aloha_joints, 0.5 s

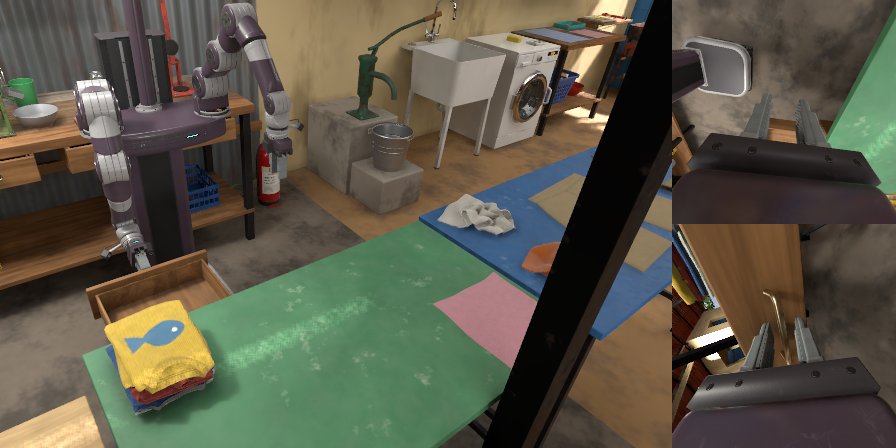R joints 9 84 56 71 -8 -94 -95, 392 -209 708, 90 0 -43, -43 -1 -90, 32. L joints 4 43 -15 115 -1 37 -94, 467 221 1003, 1 1 -100, 100 -1 1, 36. Torso joints 759. Base. Camera 1655 -478 1709, -66 52 -55, 59 80 6
[0.076, 0.751, -0.264, 2.005, -0.009, 0.641, -1.648, 0.38, 0.149, 1.460, 0.969, 1.235, -0.131, -1.646, -1.654, 0.34, 0.759, 0.000, 0.000, 0.000]

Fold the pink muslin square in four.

[0.076, 0.751, -0.264, 2.005, -0.009, 0.641, -1.648, 0.38, 0.171, 1.466, 0.987, 1.238, -0.162, -1.676, -1.668, 0.34, 0.759, 0.000, 0.000, 0.000]
